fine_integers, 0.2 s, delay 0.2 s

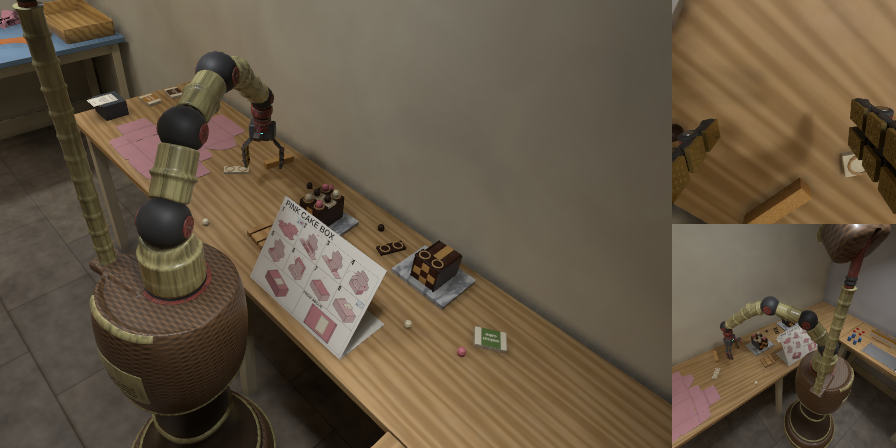R 702 255 127, -1 -1 -100, -48 88 -1, 115. Base. Camera -529 -785 1222, 66 38 -65, 54 -84 7
70176,25541,12728,7675,-30349,175,11476,0,0,0

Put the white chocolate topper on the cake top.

70931,35453,9046,9344,-29900,101,11781,5,11,3
